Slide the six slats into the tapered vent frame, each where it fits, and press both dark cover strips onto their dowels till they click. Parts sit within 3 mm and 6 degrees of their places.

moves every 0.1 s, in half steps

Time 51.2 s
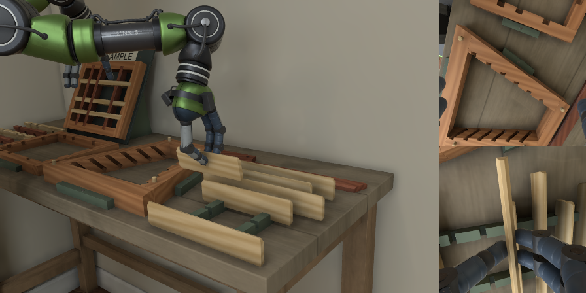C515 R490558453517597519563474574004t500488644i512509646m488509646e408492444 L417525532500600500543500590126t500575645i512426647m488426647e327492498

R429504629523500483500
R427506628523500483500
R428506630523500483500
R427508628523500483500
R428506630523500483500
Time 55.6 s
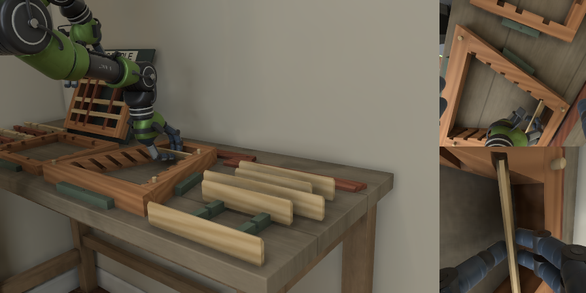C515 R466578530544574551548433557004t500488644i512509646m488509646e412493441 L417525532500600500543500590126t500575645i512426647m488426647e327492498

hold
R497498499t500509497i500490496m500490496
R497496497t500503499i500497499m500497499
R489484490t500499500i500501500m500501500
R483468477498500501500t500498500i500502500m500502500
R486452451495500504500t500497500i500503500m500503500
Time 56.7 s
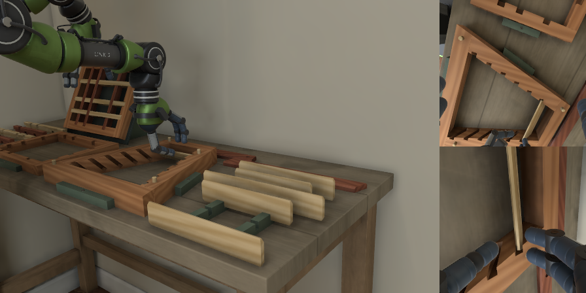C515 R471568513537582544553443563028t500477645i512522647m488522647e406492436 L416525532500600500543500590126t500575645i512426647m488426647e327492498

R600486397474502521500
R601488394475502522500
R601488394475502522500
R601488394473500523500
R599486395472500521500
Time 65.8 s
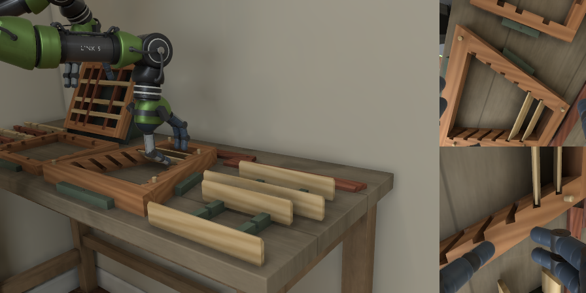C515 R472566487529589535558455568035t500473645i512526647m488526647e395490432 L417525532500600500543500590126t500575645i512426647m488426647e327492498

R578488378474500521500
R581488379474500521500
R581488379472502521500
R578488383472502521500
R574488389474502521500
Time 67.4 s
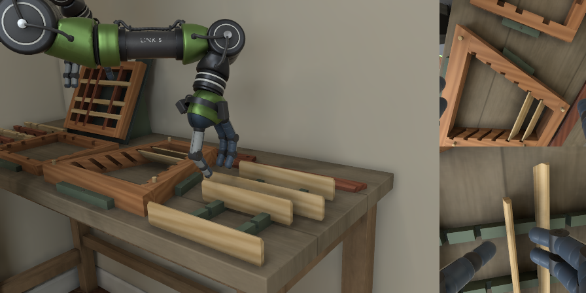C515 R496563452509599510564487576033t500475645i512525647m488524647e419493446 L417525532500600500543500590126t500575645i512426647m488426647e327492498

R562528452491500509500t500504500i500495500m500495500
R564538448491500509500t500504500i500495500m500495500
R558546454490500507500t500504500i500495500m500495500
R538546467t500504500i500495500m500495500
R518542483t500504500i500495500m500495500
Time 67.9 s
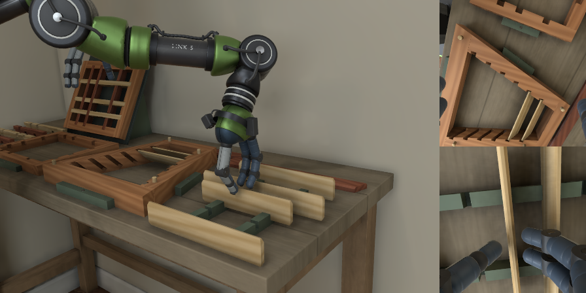C515 R508571444503600505565494576018t500481645i512517647m488517647e434490447 L417526532500600500543500590126t500575645i512426647m488426647e327492498

R505528491t500504500i500495500m500495500
Rt500504500i500495500m500495500
Rt500504500i500495500m500495500
R497500499500502500500t500504500i500495500m500495500
Rt500504500i500495500m500495500
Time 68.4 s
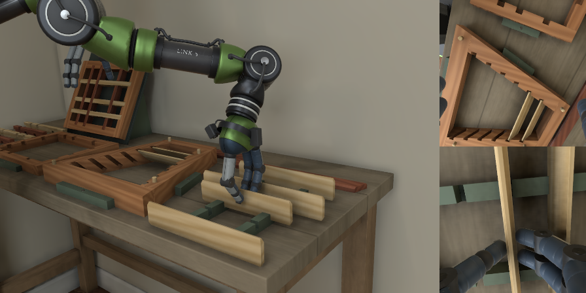C515 R508575442503600504565495576007t500487645i512511647m488511647e437490447 L417525532500600500543500590126t500575645i512426647m488426647e327492498

Rt500503499i500497499m500497499
R497500499500500500500t500509496i500494497m500493497
Rt500514493i500489494m500489494
R497498499t500515492m500488494
R497486499t500515493i500488495m500487494
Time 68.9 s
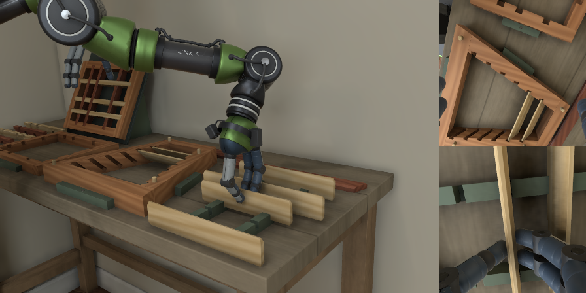C515 R509575443503600504565495576004t500489644i512509646m488510647e437490447 L417525532500600500543500590126t500575645i512426647m488426647e327492498

R497470499
R497444499503500497500t500514494i500487495
R492424502508500494500
R473412519514500487500
R449414541521500484500
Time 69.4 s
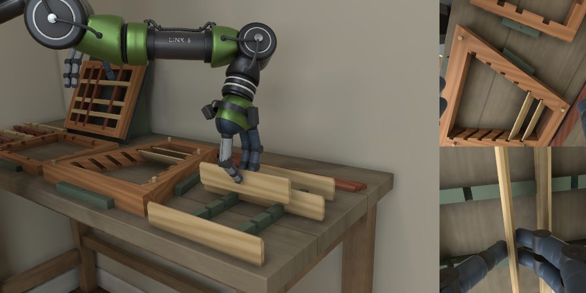C515 R507564444507599508565490575004t500489644i512509647m488509647e431491446 L417526532500600500543500590126t500575645i512426647m488426647e327492498

R421438567524500480500
R400466585524500480500
R388488596524500480500
R385500599524500480500
R384504602524500480500
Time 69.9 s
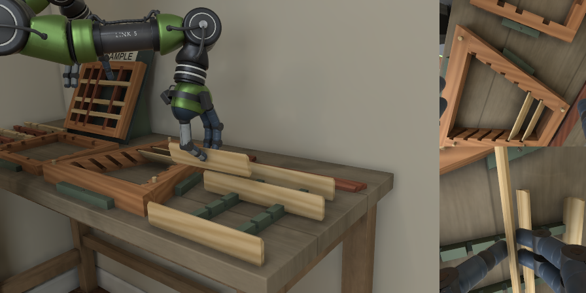C515 R489558461520595523562470572004t500489644i512509647m488509647e407492444 L417525532500600500543500590126t500575645i512426647m488426647e327492498

R387506605524500480500
R405506614524500480500
R426506626525500482500
R444506636525500482500
R450506640524500485500
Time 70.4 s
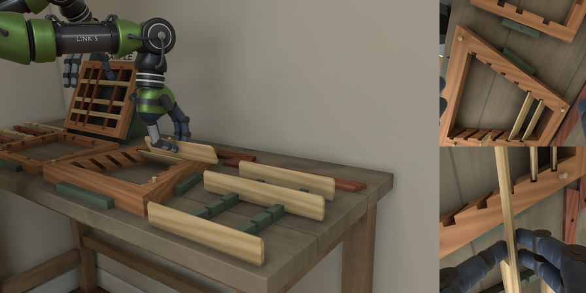C515 R473559484532588536557452567004t500489644i512509647m488509647e392489433 L416525532500600500543500590126t500575645i512426647m488426647e327492498

R437506630522500486500
R418506608520498486500
R391506559518498487500
R372506515517498488500
R372508508517500488500
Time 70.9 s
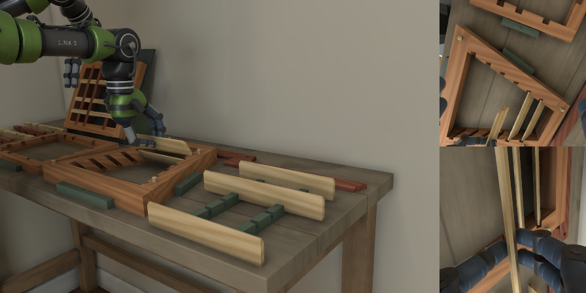C515 R456560499539580545552440561004t500489644i512509647m488509647e393487419 L417526532500600500543500590126t500575645i512426647m488426647e327492498

R387514523518500487500
R428524540
R468534541
R492530530
hold
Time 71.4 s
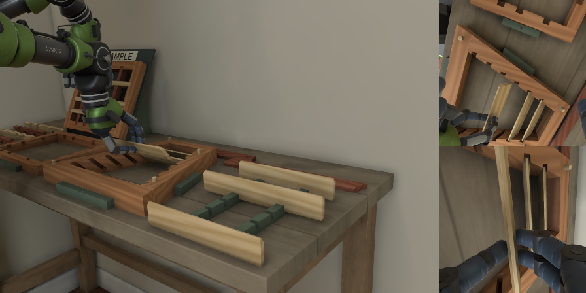C515 R446565505543575550549433556004t500489644i512509647m488509647e401485410 L417525532500600500543500590126t500575645i512426647m488426647e327492498

R499506507502498499500
hold
hold
hold
R501504502504496505500
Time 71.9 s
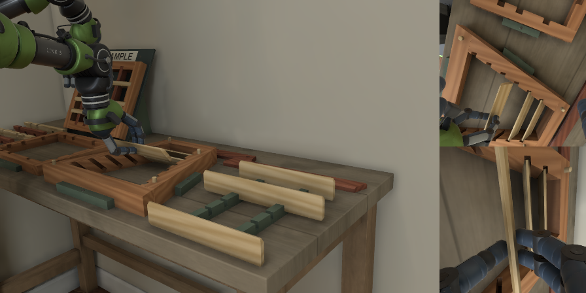C515 R445565506543574551548433556004t500489644i512509647m488509647e401485411 L417525532500600500543500590126t500575645i512426647m488426647e327492498

R505508506508490507500
R509512509509490509500
R511514510
R511512506t500513495i500486494m500486494
R511510504
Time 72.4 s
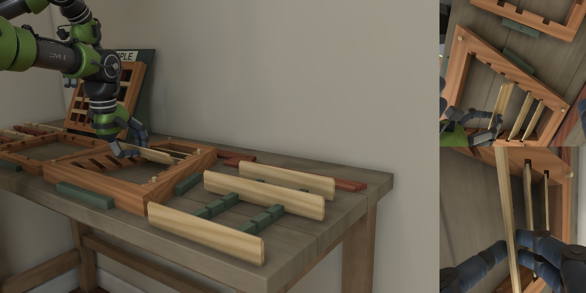C515 R447568507537574556549433556004t500488645i512509647m488509646e398486413 L417525532500600500543500590126t500575645i512426647m488426647e327492498

R509510505499502498500
R506512508496504495500
R503516512495506494500
R504520514495508494500
R508528518496506495500
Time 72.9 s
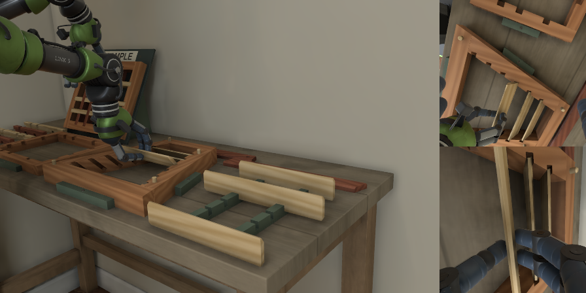C515 R449571509541574553549433556004t500488645i512509647m488509646e400487416 L417525532500600500543500590126t500575645i512426647m488426647e327492498

R514534522
R517536523
R519534522
R513524514
hold
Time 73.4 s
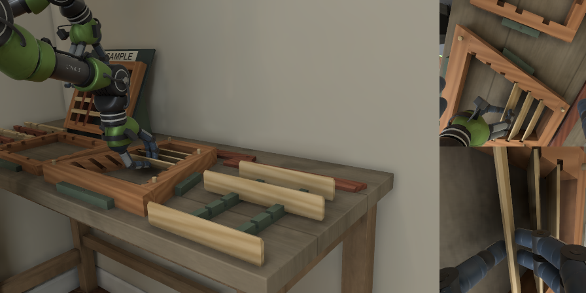C515 R452577513542574552549433556004t500488645i512509646m488509646e403489422 L417525532500600500543500590126t500575645i512426647m488426647e327492498

R501504502
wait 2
Rt500511496i500490496m500491496
Rt500504499i500497499m500497499
R497498499t500499500i500501500m500501500
Rt500498500i500502500m500502500
Rt500497500i500503500m500503500
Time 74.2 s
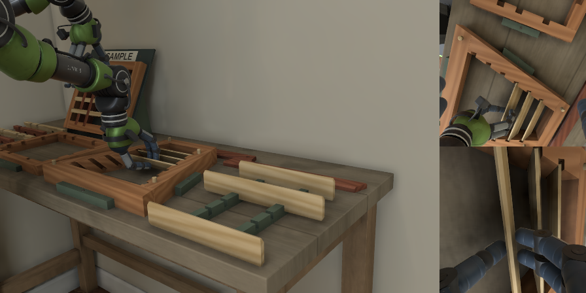C515 R452578514542574552549433556008t500486645i512511647m488511647e404490423 L417526532500600500543500590126t500575645i512426647m488426647e327492498

Rt500496500i500504500m500504500
Rt500488500i500513500m500513500
Ri500514500m500513500
hold
Rt500496500
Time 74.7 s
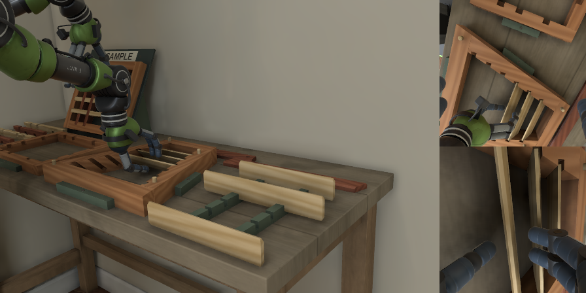C515 R452577514542574552549433556033t500474646i512525647m488524647e404490423 L417525532500600500543500590126t500575645i512426647m488426647e327492498

hold
Rm500501500
R497496497
R491486489
R486470478
R495454460497500503500
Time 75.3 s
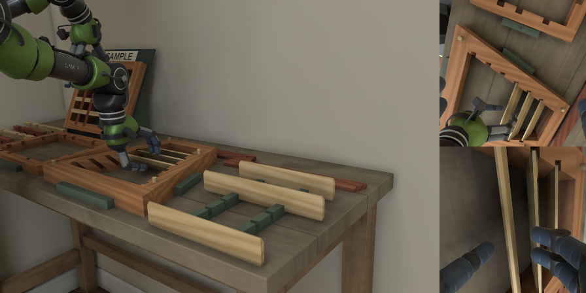C515 R451576513542574552549433556035t500473646i512526647m488525647e403489421 L417526532500600500543500590126t500575645i512426647m488426647e327492498

R515444447492500506500
R554448445487500510500
R588460447483500515500
R614474450479500516500
R627480451477502517500
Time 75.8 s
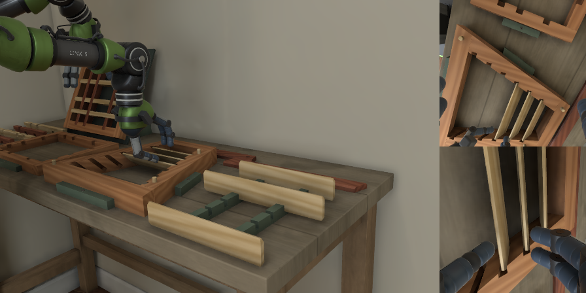C515 R464567502535582545553443562036t500473646i512526647m488525647e397489425 L416525532500600501543499590126t500575645i512426647m488426647e327492498

R631482449475502518500
R632482448475502518500
R632482448474500521500
R633484450474500521500
R633482450474500521500
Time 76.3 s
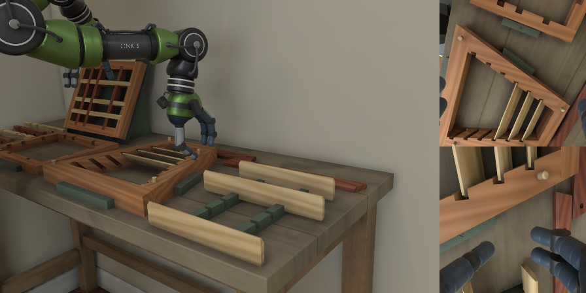C515 R489565493524592531560461570036t500473646i512526647m488525647e410493443 L417525532500600500543500590126t500575645i512426647m488426647e327492498

R634482452475502518500
R628482452475502518500
R621482456477502517500
R600484463480500514500
R574488470484500509500
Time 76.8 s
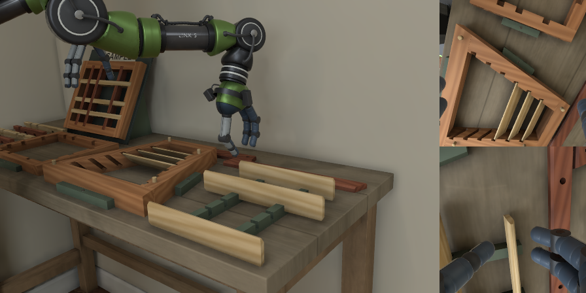C515 R512562484513598517563478574036t500473646i512526647m488525647e435490454 L417526532500600500543500590126t500575645i512426647m488426647e327492498

R544492482
R522494490495500503500
hold
hold
hold
hold
